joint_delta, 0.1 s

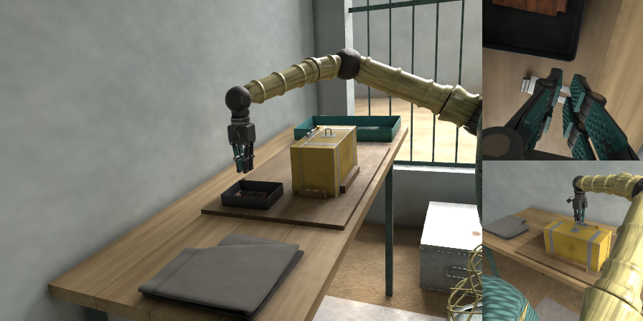R joints 119 27 55 71 -58 -81 -23, 911 -189 93, 0 0 -100, 83 -55 0, 13. Torso joints 413. Base. Camera 885 1210 529, 3 -96 -28, -100 0 -10

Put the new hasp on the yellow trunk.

R495514492483494498482500 B500500500
